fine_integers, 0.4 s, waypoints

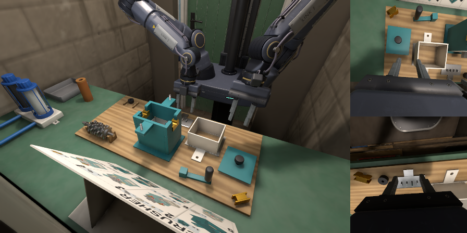R 352 -103 59, 17 0 -98, 0 100 0, 58. L 442 133 145, 34 -6 -94, -2 -100 6, 40. Camera 917 147 513, -68 -37 -63, -46 89 -2
35189,-10286,5916,37,29681,-16,5826,44230,13349,14545,30348,-142,5348,4026

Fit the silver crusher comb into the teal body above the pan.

35625,-10228,2524,167,29688,-25,5826,44216,13336,14556,30349,-145,5349,4026
